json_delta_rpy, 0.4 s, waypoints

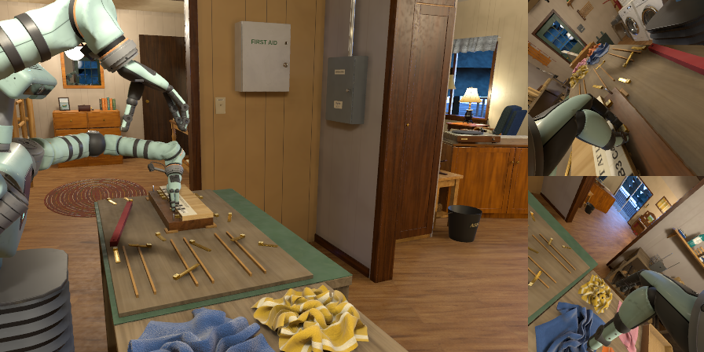R 379 -412 421, 0 0 -100, 100 0 0, 81, tips 13 -10 103, 18 89 104, 3 90 105. L 535 247 60, -6 0 -100, 2 100 0, 3, tips 13 -28 105, 13 -50 106, 5 -37 57. Base. Camera 258 -1178 506, 39 89 -23, 92 -40 1

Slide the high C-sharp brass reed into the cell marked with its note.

{"right": {"position": {"x": -0.4, "y": 0.0, "z": 0.1}}, "left": {"position": {"x": -0.6, "y": 0.3, "z": 0.4}, "grip": 0.11, "thumb": {"thumb_x": 0.2, "thumb_y": 5.6, "thumb_z": 0.0}, "index": {"index_x": 0.1, "index_y": -4.7, "index_z": -0.1}, "middle": {"middle_x": -0.1, "middle_y": 0.2, "middle_z": 0.4}}, "base": {"forward": 0.0, "left": 0.2, "turn_left": 0.0}}
